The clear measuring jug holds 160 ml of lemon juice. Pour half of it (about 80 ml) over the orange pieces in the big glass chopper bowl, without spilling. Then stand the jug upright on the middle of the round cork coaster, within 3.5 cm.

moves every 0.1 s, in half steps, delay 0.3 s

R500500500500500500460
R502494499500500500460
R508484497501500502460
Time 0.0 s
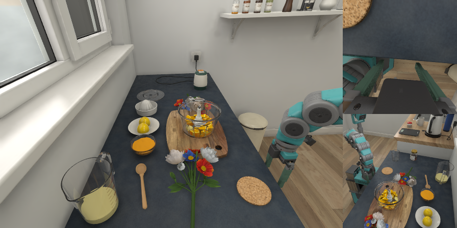C532 R590642355500600500498500600080e638561321

R515468495501500504460
R522450490503500508463
R511428488505500513500
R490412482505500520500
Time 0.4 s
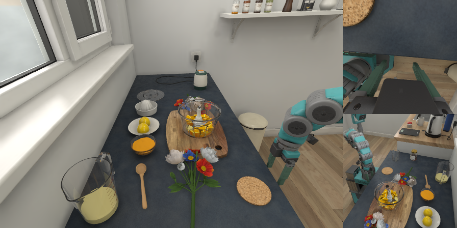C532 R591640355499600500498500600062e640561321

R461414480504500524500
R430422482505500526500
R408436485505500526500
R398448487502500525500
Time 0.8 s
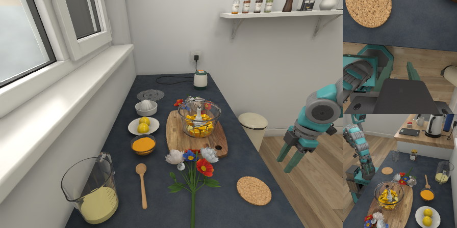C532 R591623351487599504499496600031e648557315

R394454486500502525500
R392458487502502525500
R390460487502502525500
R390464487502502523500
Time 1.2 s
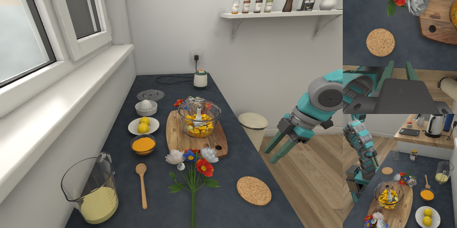C532 R572609348469595506500493600030e645554312

R387468490502502523500
R387470490500502523500
R389474490500502523500
R387476490500502523500
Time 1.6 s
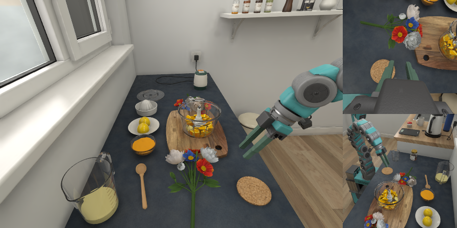C532 R548600345453588508503492600030e634552312

R386480489500502523500
R385478493500502525500
R387482492500502523500
R385488493500502523500
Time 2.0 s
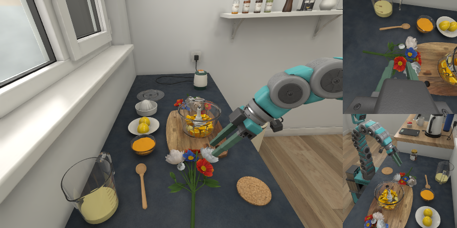C532 R523595342440580508505494600030e621552313

R385492493500502523500
R387496497500504523500
R387504499500504523500
R390508500498504524500
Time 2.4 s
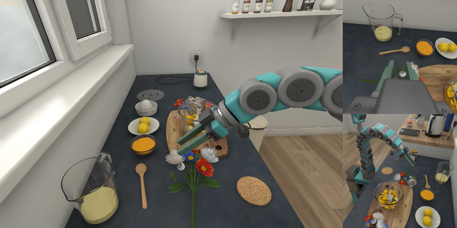C532 R499590340428569509507495600030e606555313

R399514503497504522500
R419522505498504520500
R445520506499502515500
R464516506499502511500
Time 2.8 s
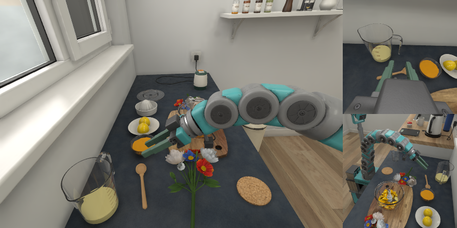C532 R474592340419558510510498599030e590560314

R482510502
R494502500
hold
hold
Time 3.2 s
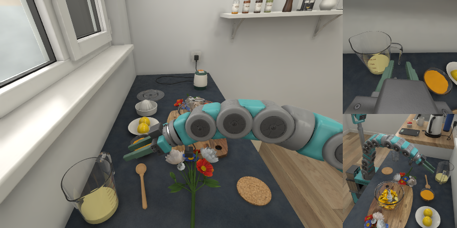C532 R463596341414551511512500599030e582566316

R496504501
R491508503
R480514505
R470520506
R458528508
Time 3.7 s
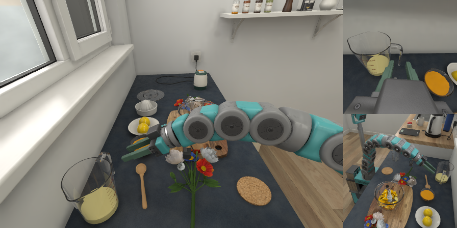C532 R462597341414550511512500599030e581566316

R448532509
R442536509
R445534506
R453526506
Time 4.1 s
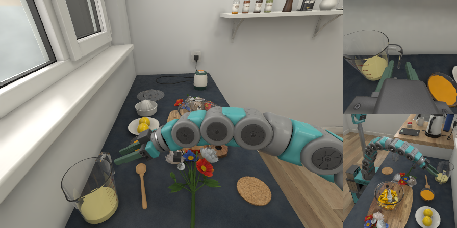C532 R454602343414550511512500599030e574570317

R463520504501500502500
R475512502
R486508503
R496500501
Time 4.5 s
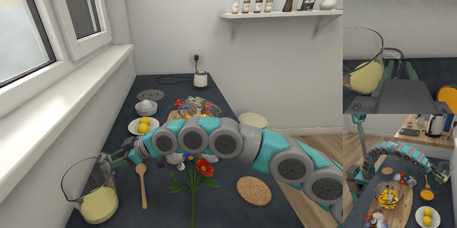C532 R442609344414551511512500599030e561578318

hold
R502496499500500500470
hold
hold
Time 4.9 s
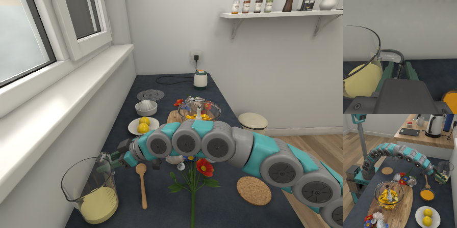C532 R439611344414550511512500599030e557581318

hold
hold
hold
hold
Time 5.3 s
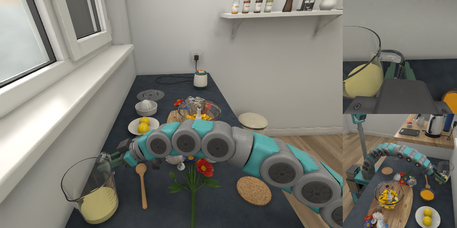C532 R439611344414550511512500599016e557581318

R503492501
R503482501500500500500
R507468502496500501500
R513458502494500502500
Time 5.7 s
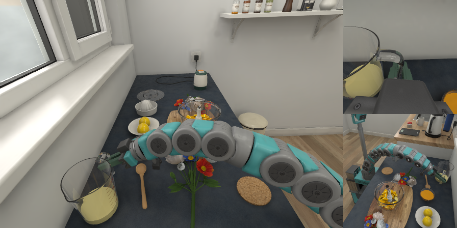C532 R439611344414550510512501599010e557581318

R525456504494500502500
R530460507494500502500
R523470507
R515484506
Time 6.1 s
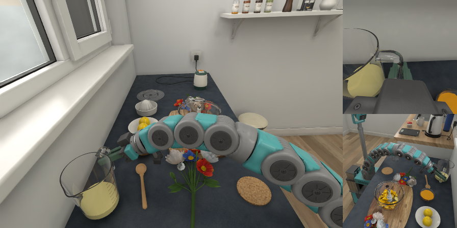C532 R441605345414550509512502599010e558580318

hold
R504496501
hold
hold
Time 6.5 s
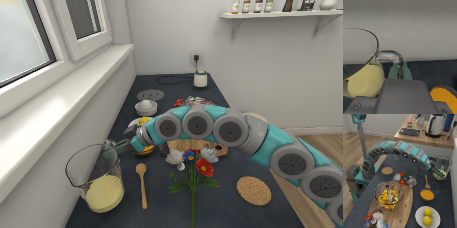C532 R445600346414550508512504599010e562576319

R502496499496500501500
hold
R508494504
R514490510497502499500
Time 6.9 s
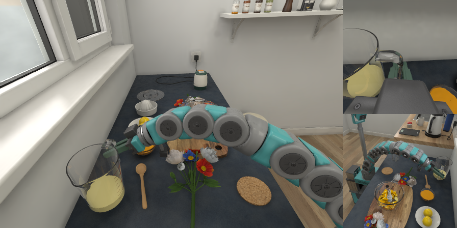C532 R445600346414550508512504599010e562576320

R526482521497504499500
R536476530496506499500
R550466540496508499500
R561460549498510501500
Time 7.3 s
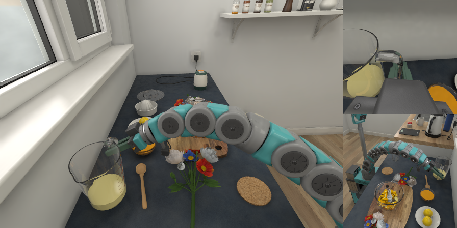C532 R447599348414550509513505599010e563576320

R570454556498512501500
R573454559498512501500
R573456559498512501500
R575454559498514501500
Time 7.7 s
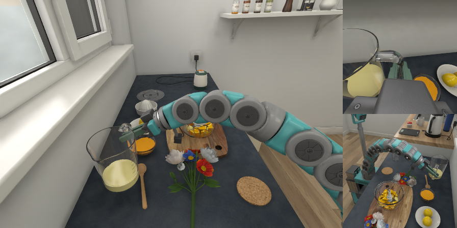C532 R458592358415550514519505598010e571571323

R578454560497514499500
R578458560497514499500
R575458559498516501500
R577456558498516501500
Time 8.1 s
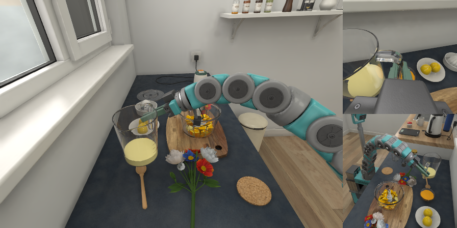C532 R475582371416550522529505596010e583566327

R579456557500516500500
R582458559504516499500
R581460557509514495500
R582462559516514490500
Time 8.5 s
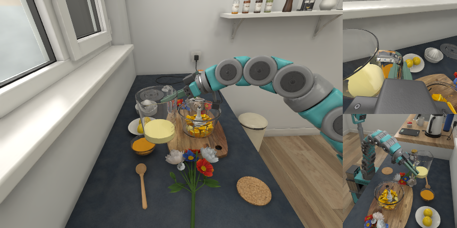C532 R492573385420551531539505592010e592562329

R580462559523512488500
R577460558527510486500
R573464557526508485500
R568470555526506485500
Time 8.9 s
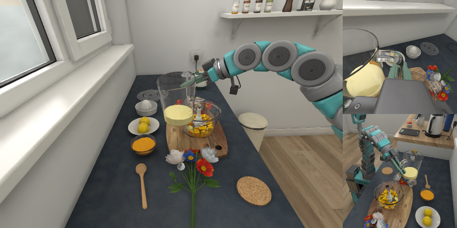C532 R509566398427551545549493587010e599559330

R562474551528506484500
R559474547528506484500
R554476547526506483500
R550482548526506483500
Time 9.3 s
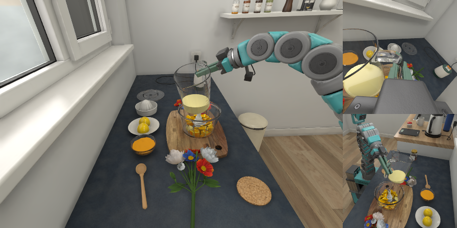C532 R525559412436548560551468580010e604557331

R547486549526504483500
R545486546526504483500
R543488544524504483500
R540494541522502484500
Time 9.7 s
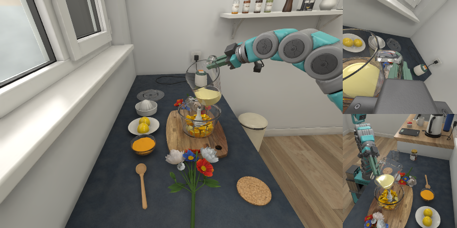C532 R537554424446541573547442567010e608556331

R535496541520502485500
R532496538520502485500
R524496528521502486500
R518502515517502488500
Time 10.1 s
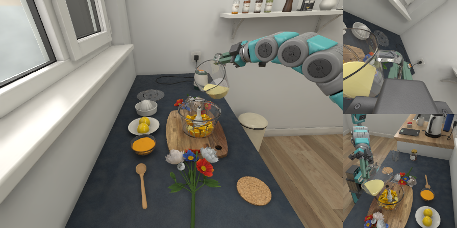C532 R545553433452535581540427555010e610556332

R510500503515500488500
R503500497513500489500
R500500494510500492500
R500500494508498493500
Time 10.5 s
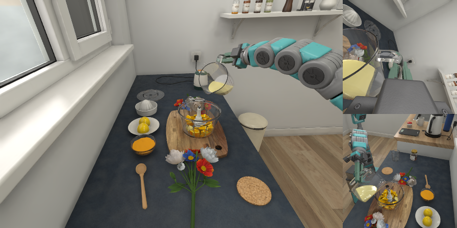C532 R549554439457527586532416543010e613557333

R499500496508498493500
R499502496509500495500
R499502496509500495500
R501498496506500494500
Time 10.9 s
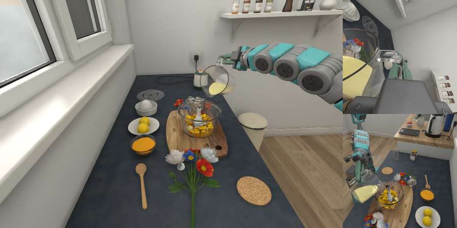C532 R549554439458522588527410535010e614557331

R500496494506500494500
R501498496509500495500
R501500496509500495500
R501500496506500494500
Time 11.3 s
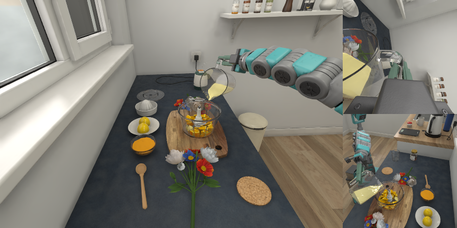C532 R549555438459519589522407530010e613557329

R501496496507500495500
R501496496505498496500
hold
R501496497500500500500
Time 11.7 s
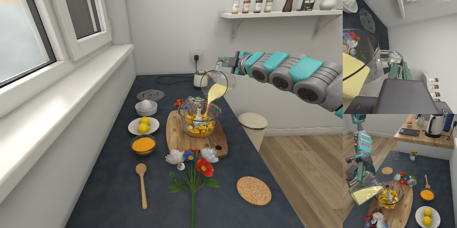C532 R548556438460515590518405524010e612557327

hold
hold
hold
hold
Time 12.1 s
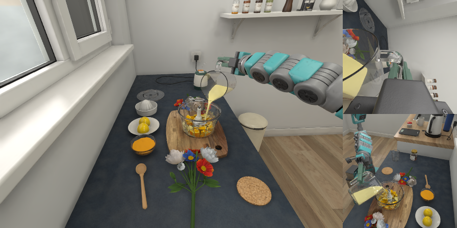C532 R548555438460514590517404523010e612557326

R503496497
hold
R503496497
R501496497
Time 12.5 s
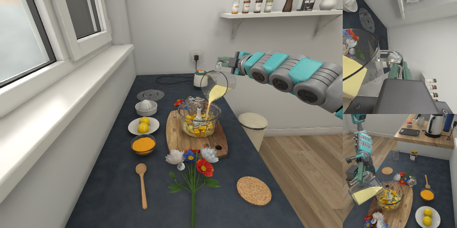C532 R548555438460514590517404523010e612557326

hold
hold
hold
hold
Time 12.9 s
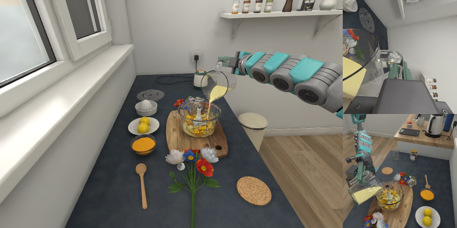C532 R549555438460514590517404523010e613557326

hold
hold
hold
hold
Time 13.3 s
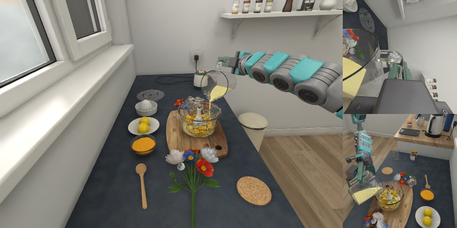C532 R549555438460514590517404523010e613557326

R501496497499500503500
R504496499495500504500
R504494501492500507500
R503490501487500511500
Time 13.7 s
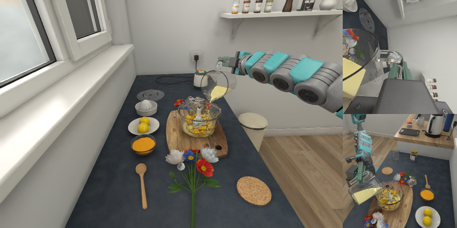C532 R549555437460514590517404523010e613557326

R503490503482502515500
R504494505477502519500
R506492498475500519500
R506494492475498519500
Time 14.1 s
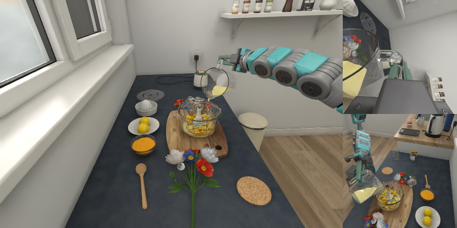C532 R549554438458520589523408531010e614557328

R505496473474498522500
R506504456474498522500
R507502447473498520500
R507510447470496519500
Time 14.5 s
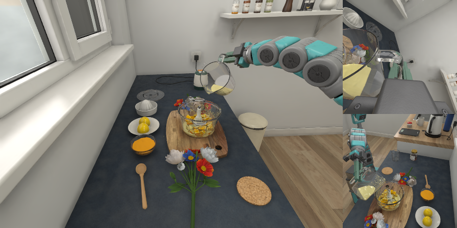C532 R550554437454531583536420549010e615557333

R503514448472494518500
R503514446473494520500
R504518444470494519500
R501522442470492517500
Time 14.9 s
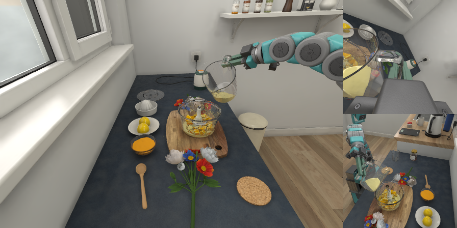C532 R551556426447539575545439565010e621555330

R499524443470492517500
R501526442470492517500
R500530439470490517500
R499532437470490517500
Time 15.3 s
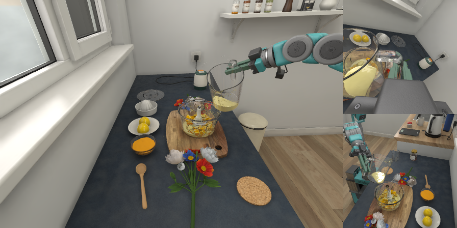C532 R552560414437546563549461578010e629554327

R499536430469488515500
R499540424470484512500
R499546418474480511500
R499552411479478507500
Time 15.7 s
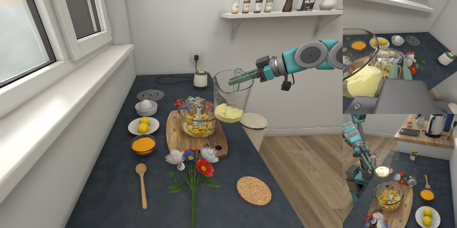C532 R552567400427549547547486587010e640555326

R501552411488476502500
R499554411496472499500e544528498
R500556413497470499500
R498558416497472499500
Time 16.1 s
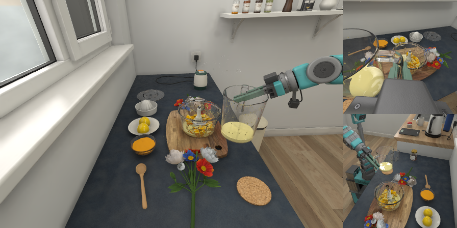C532 R552578382418550528534503594010e652560326

R498562420497472499500
R499560430497474499500
R499558448497476499500
R499552466499480498500
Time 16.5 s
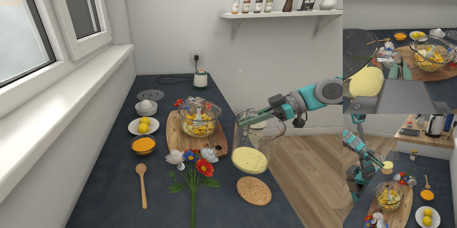C532 R552590363414550511514504599010e662567325

R498544482499486498500
R499536492497492499500
R501528497
R500522500
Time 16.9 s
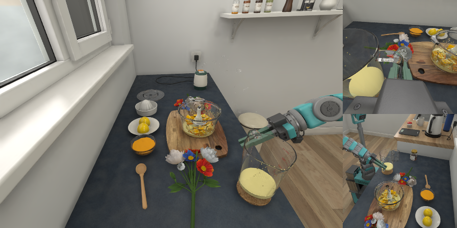C532 R552602353414551496498503600010e666576329

R500516500
R499512498e499500496
Re499498496
R498502501
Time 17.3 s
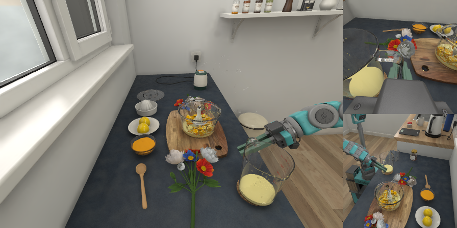C532 R552608353414551494496504600010e667581332

hold
hold
hold
hold
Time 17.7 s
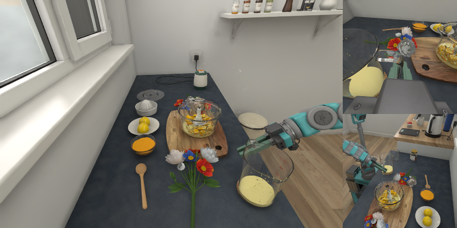C532 R552609353414551494496504600010e667581331

R497500499
R498502501
R498502501
hold
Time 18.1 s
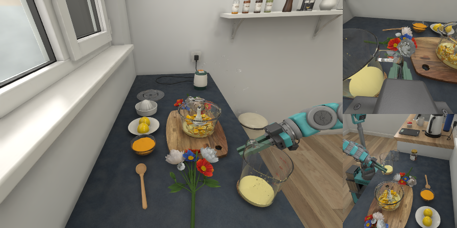C532 R552610353414551494496504600010e667581331

hold
hold
hold
hold
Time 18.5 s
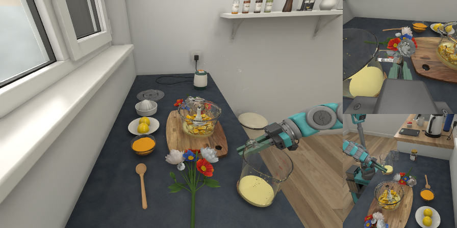C532 R552610353414551494496505600010e667582332

hold
hold
hold
R497502499500500500520
